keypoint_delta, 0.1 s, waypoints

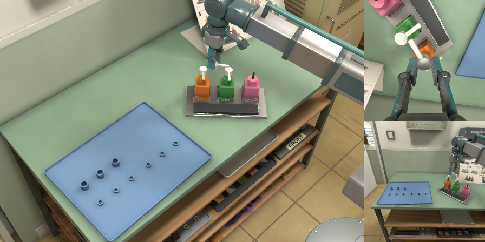R 115 988 1057, 0 100 0, -56 0 -83, 24. Base. Camera 1184, 1 77 63, 100 -1 0

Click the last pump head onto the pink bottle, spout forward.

R514500502500500490500500509 B500500500
